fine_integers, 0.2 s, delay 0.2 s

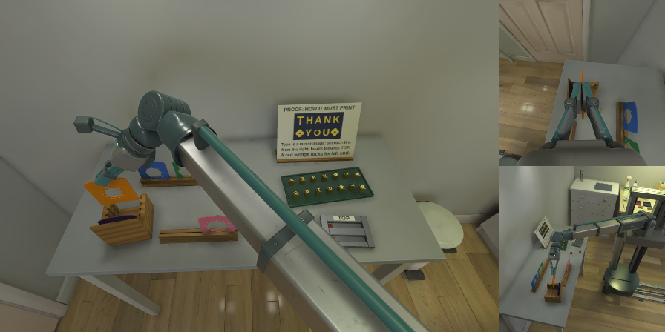R 720 -615 235, 75 12 -65, 15 -99 0, 2. Camera 405 -271 668, -2 -64 -77, -100 4 -2
72023,-61500,23453,-27844,-2156,-12899,157

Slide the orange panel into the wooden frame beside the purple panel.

73783,-60399,22435,-27803,-2274,-12902,0
